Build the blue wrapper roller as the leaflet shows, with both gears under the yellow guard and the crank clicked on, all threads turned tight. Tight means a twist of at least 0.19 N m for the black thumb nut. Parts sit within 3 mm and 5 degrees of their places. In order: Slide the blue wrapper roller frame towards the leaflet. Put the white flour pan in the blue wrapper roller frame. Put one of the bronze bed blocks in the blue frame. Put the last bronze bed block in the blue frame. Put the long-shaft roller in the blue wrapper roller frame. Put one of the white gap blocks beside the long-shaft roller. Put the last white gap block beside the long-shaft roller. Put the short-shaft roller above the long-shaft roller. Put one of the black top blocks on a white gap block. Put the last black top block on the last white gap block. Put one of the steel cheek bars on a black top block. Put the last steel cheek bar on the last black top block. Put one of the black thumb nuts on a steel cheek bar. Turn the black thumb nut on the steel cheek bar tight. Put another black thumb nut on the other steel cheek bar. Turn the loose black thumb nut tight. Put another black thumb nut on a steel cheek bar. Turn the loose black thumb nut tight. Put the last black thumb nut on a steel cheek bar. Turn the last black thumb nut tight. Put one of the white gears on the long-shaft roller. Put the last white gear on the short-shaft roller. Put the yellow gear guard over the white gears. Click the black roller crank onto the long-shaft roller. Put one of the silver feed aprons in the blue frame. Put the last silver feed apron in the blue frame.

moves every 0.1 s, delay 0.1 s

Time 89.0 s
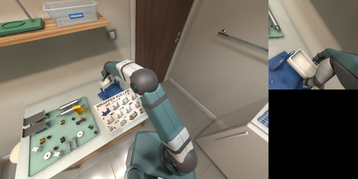C554 R437655386510599511425500566052t515511624i521578626m504577625e505567300

R500505501500500500500
hold
hold
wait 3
R500504501
R499508501501499500500
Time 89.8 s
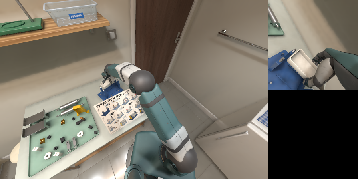C554 R436659388510599511425500566052t515511624i521578626m504577625e504570302

R499511501
R500511500
R500510500
R500509500
R500506500
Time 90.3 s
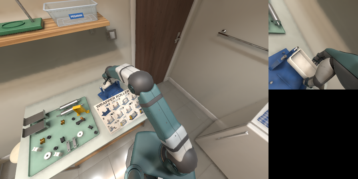C554 R436664388510599512425499566052t515511624i521578626m504577625e503572303

hold
hold
hold
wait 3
R500504499
R500509499499501500500
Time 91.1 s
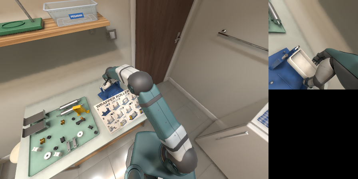C554 R436666388510599512425499566052t515511624i521578626m504577625e503573303

R500512499
R500512500500500500500
R501515500
R501518500
R500520500
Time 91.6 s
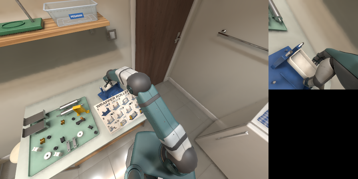C554 R436673388510599511425500566052t515511624i521578626m504577625e502576305

R500521500
R500521499
R501521499
R500521500
R500521500
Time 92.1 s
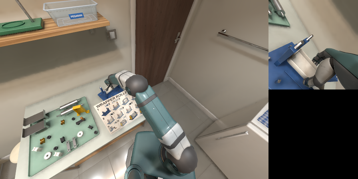C554 R436684388510599511425500566052t515511624i521578626m504577625e500581307

R500521500
R501519499
R500512500
hold
hold
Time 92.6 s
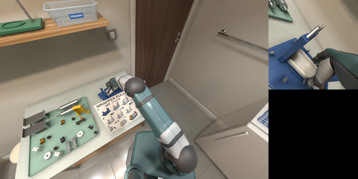C554 R436693388510599511425500566052t515511624i521578626m504577625e498587310

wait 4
R501501500
R501503500
R501505500
R500505500
R500506500
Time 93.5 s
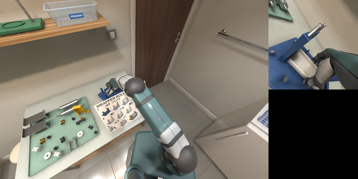C554 R436694388510599511425500566052t515511624i521578626m504577625e498588310

R500505500
hold
hold
hold
hold
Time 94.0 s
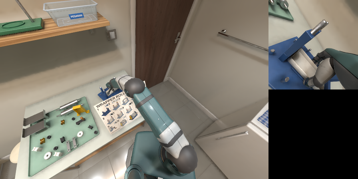C554 R436696388510599511425500566052t515511624i521578626m504578625e497589311

hold
hold
hold
R500500500
hold
hold
hold
R500500500
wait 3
Rt501506500i499496499m500497499
Rt500502500i500499500m500499500
Rt500499500i500501500m500501500
Rt500497500i500504500m500503500
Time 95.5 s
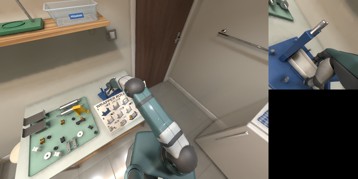C554 R436696388510599511425500566052t515510624i521578625m504578625e498589310

Rt500495500i500505500m500505500
Rt500495500i500508500m500508500
Rt500499500i500506500m500506500
Rt500501500i500503500
Rt500502500
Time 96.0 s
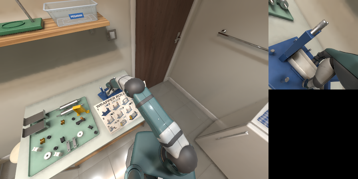C554 R436696388510599511425500566065t515505624i521586626m504585625e498589310

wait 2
Rt500505500i500495500m500495500
hold
Rt500505500i500495500m500495500
Rt500504500i500495500m500495500
Rt500499500i500495500m500495500
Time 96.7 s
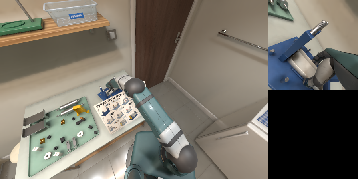C554 R436696388510599511425500566055t515511624i521581625m504581625e498589310

Ri500495500m500495500
Rt500504500i500499500m501500500
Rt500510500i500498500m500501500
Rt501515499i500496499m500500499
Rt501512499m500498499
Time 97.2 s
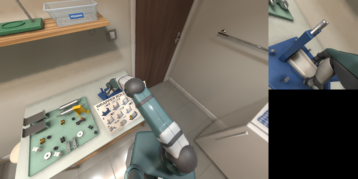C554 R436696388510599511425500566053t515512625i521579626m504580625e498589310

Rt501511499i500492499m500495499
hold
hold
R501501499
R503502499
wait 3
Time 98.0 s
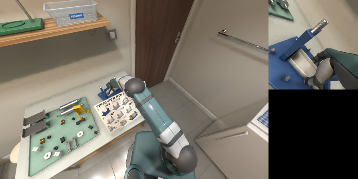C554 R437696388510599512425500566052t515512625i522579626m504579625e498589310

Rt500506500i500496500m500498500
Rt500501500i500500501m500499500
Rt500498500i500502500m500502500
Rt500496500i500504500m500504500
Rt500494500i500507499m500507500
Rt500496500
hold
Ri499501500m500501500
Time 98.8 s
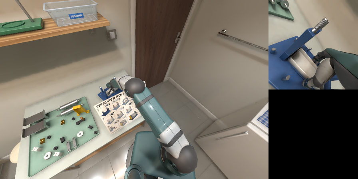C554 R437696388510599512425500566065t515507625i522587625m504587625e498589310

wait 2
R500484500t500512500i500487500m500488500
R500466500
R500451500t500511500i500488500m500488500
R500446499t500503500m500495500
R499444499t500502500i500497500m500496500
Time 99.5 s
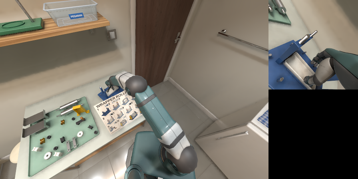C554 R437685388510599512425499566043t515517625i521575625m504575625e500582308

R496446496500498500500t500503500m500498500
R485455486502494499500t500501500m500499500
R473468475503491499500t500505499i500496499m500498499
R463484466504488499500t500501500i501500500m500499500
R459495463504487499500t500502500i500501500m500500501
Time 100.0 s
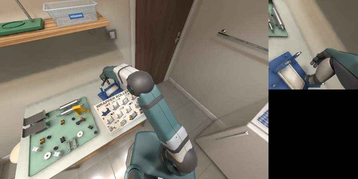C554 R431660382509598515420498560036t515520625i521571625m504572625e502569299

R458500461505486499500m500501500
R457501461505486500500
R457501460505486500500
R457502460505486500500i500499500
R457502460505486500500
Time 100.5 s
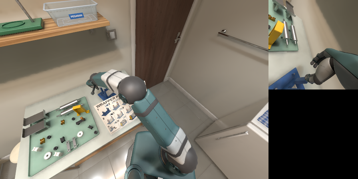C554 R410659363506596526408495538035t515522625i521572625m504572625e494568291

R457501460505487501500
R458500460505487501500
R458501460505487501500
R458501460505487501500
R458502460505487501500
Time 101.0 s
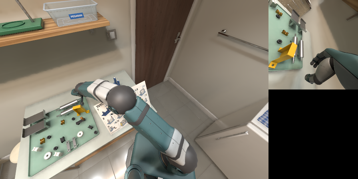C554 R388659344498594535401492515034t515522625i521571625m504572625e486572284

R458502460506487501500
R458501460506488501500
R458501460505488502500
R458501460505488502500
R459502460506488502500
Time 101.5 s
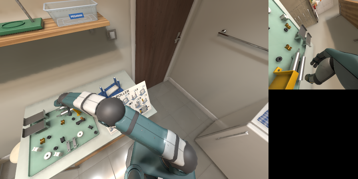C554 R366660324488590543401491491034t515522625i521571625m504572625e476581276

R460503462505489502500
R464510466505491502500
R470519471504492502500
R480528480503495502500
R489533489501497501500
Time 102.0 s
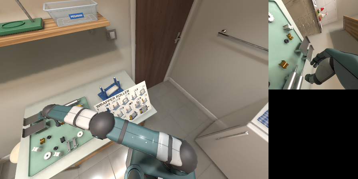C554 R346664306478585547404490473034t515522625i521571625m504572625e467597270

R496534496
R499534498
R500533499500500501500
R500533499
R500532500
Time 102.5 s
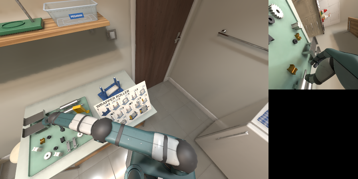C554 R343682303476585547405490470034t515522625i521571625m504572625e464611269

R501529500
R501518500
hold
hold
hold
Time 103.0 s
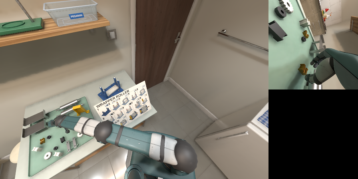C554 R343693303476585548405489470034t515522625i521571625m504572625e463621269

hold
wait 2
R501508500501499500500
R501515500
R501518499
R500514499500500501500
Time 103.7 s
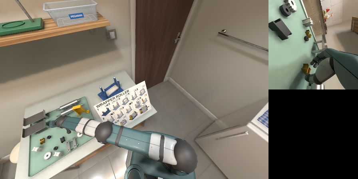C554 R343697303475584548405490470034t515522625i521571625m504572625e463623269

R500508500
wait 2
Rt500499500
Rt500505500i500496500m500496500
hold
Rt500505500i500496500m500496500
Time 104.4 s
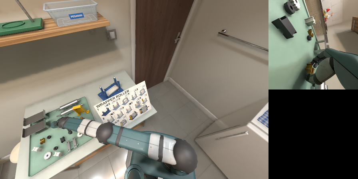C554 R343700303475584548405489470033t515523624i521570625m504571625e463627269

Rt500505500i500496500m500496500
Rt500505500i500496500m500501500
Rt500505500i500496500
Rt500505500i500496500
Rt500505500i500501500
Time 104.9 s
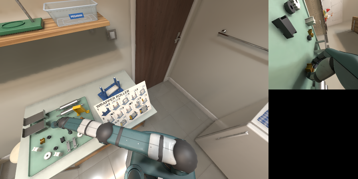C554 R343700303475584548405489470021t515530625i521564625m504568625e464627269

Rt501503499i500498499m500499500
Rt501506498i500496499m500498500
Rt501509497i500492498m500496499
Rt501509497
Rt501510497i500492498m500497499
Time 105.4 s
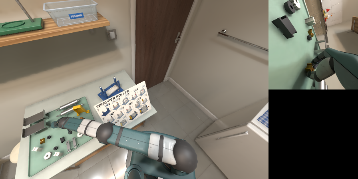C554 R343700303475584548405489470018t515533624i521564625m504568625e464627269

hold
Ri499492498
hold
hold
R500484500
R500468500
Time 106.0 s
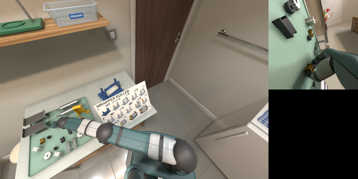C554 R344700303475584548405489470017t515533624i521564625m504567625e464627269

R500454500
R502450501
R504447504500501500500
R508449510
R516458521500503500500
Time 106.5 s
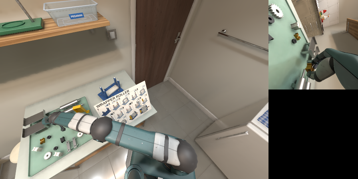C554 R344676304475584549405489470017t515533624i521564625m504567625e465606269

R524470531499505499500
R530480537499507499500
R532486540500507500500
R533490542500507500500
R533491542500507500500
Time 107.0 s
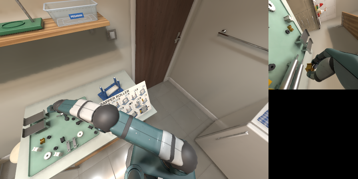C554 R358663321479584551403488480017t515533624i521564625m504567625e472588274

R533490543500507500500
R533490542500508499500
R533490543500508499500
R532490542500508500500
R528491536500507500500
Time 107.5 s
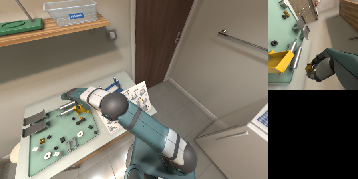C554 R374658343487584553401489493017t515533624i521564625m504567625e480579282

R522493528500505500500
R513496517
hold
R502499501500500500500
hold
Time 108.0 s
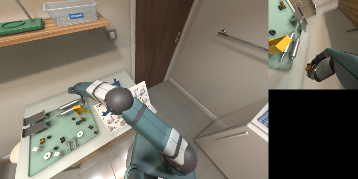C554 R382656353490584553401489499017t515533624i521564625m504567625e484576286

hold
hold
hold
R500499500 B500500498
B500500491
B500500479
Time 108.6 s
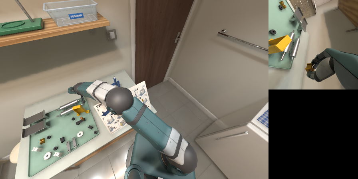C554 R382656353490584554401489499017t515533624i521564625m504567625e484576286

R501500501 B500500468
B500500458
R501499501 B500500448
R501499501500500500500 B500500440
B500500433
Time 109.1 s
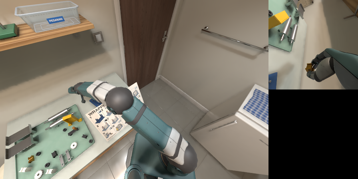C554 R382656353490584554401489499017t515533624i521564625m504567625e483576285

B500500427
B500500422
R501499500 B500500419
B500500416
B500500416
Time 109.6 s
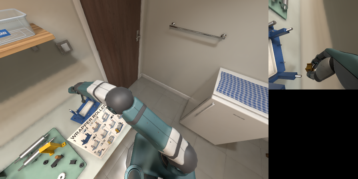C554 R383656353490584554401489500017t515533624i521564625m504567625e483576284

B500500418
B500500421
B500500425
B500500430
B500500438
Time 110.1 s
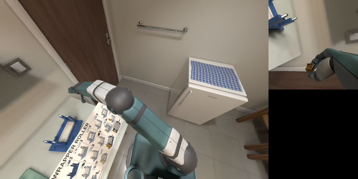C554 R383656353490584554401489500017t515533624i521564625m504567625e483576284

B500500446
R500500499 B500500455
B500500465
R500500499 B500500476
R500499499 B500500487
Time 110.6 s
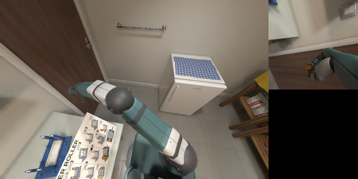C554 R382656353490584553401489499017t515533624i521564625m504567625e484576285

R499499499 B503500497
B513500504
B526500508
B540500510
B551501513
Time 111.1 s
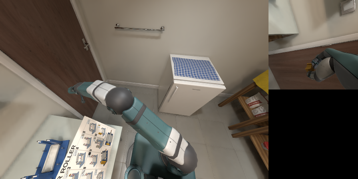C554 R382656353490584554401489499017t515533624i521564625m504567625e484576285

B559501516
B563501516
B564501515
B562501515
B556501514
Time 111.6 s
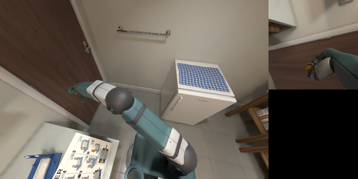C554 R382656353490584553401489499017t515533624i521564625m504567625e484576283

B547501511
B535500508
B522500504
B509500503
B504500505
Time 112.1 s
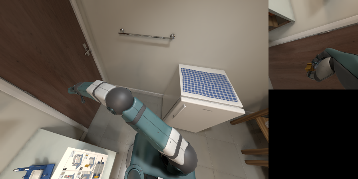C554 R382656353490584553401489499017t515533624i521564625m504567625e484576285

B507500511
B513500520
R501500501t501509498i500491497m500498500 B519500527
B523501534
R499499499 B528501541
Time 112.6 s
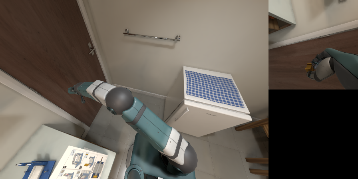C554 R382656353490584553401489499017t515533624i521563625m504567625e484576285

B533501547
R500500500 B538502552
B541502559
B545503564
R500500500500500500500 B549503569
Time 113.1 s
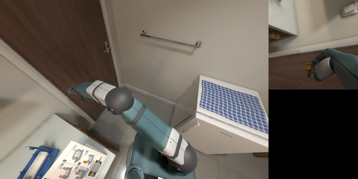C554 R382656352490584553401489499017t515532625i521563625m504567625e485576285

R500500500 B552504573
B555504577
B557504580
B559505582
R500500500 B560505585
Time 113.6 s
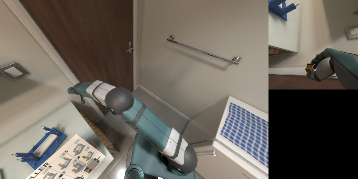C554 R382656352490584553401489499017t515532625i521563625m504567625e485576285

B561505586
B562505586
R500499500 B562505587
B561505586
B560505586
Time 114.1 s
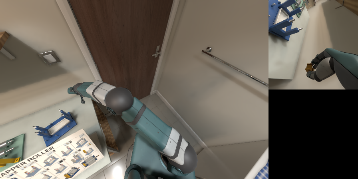C554 R382656352490584553401489499017t515532625i521563625m504567625e485576284

B559505584
B558505581
B556505578
B553505574
B550504570
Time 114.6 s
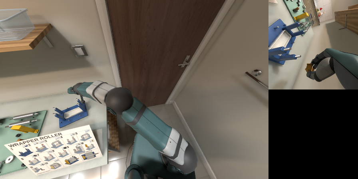C554 R382656352490584553401489499017t515532625i521563625m504567625e485576284

B547504565
B544503560
R500500500 B540503554
B535503548
B531502542
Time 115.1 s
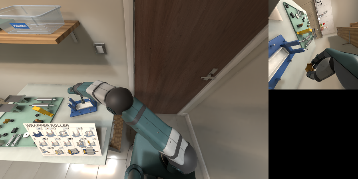C554 R382656352490584553401489499017t515532625i521563625m504567625e484576285

B526502534
R501499500 B521502526
R501499500 B516501520
B511501513
R501499501 B506501507
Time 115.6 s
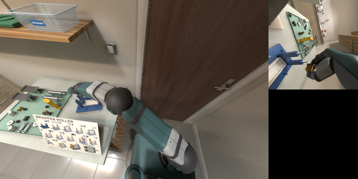C554 R382656353490584553401489499017t515532625i521563625m504567625e484576285

R501499500t502510497i499493498
hold
hold
hold
hold
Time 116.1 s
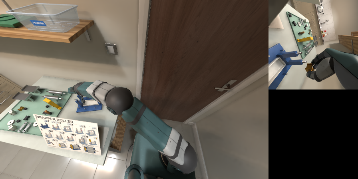C554 R382656353490584553401489499017t515532624i521563625m504567625e484576286

hold
hold
hold
hold
R491502495500499501500 B500500500
R482506489499499502500
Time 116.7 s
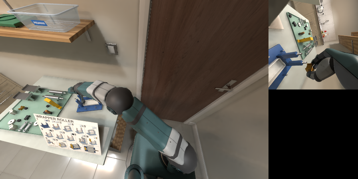C554 R382656353490584553401489499017t515532624i521563625m504567625e484576286

R477513486499498502500
R480517488499498502500
R488520492
R495519497
R499512499
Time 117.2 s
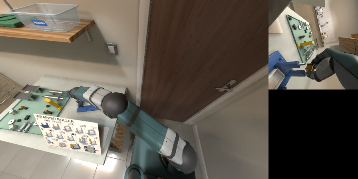C554 R373663348487584552401486497017t515532624i521563625m504567625e479584285

hold
hold
hold
hold
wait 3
R501503501
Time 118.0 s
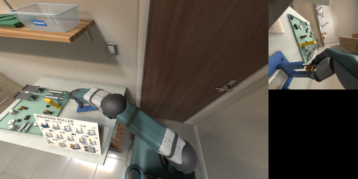C554 R373666347486584552401486497017t515532624i521563625m504567625e478586285

R502507501501500500500
R501507501
R501505500
R500503500
hold
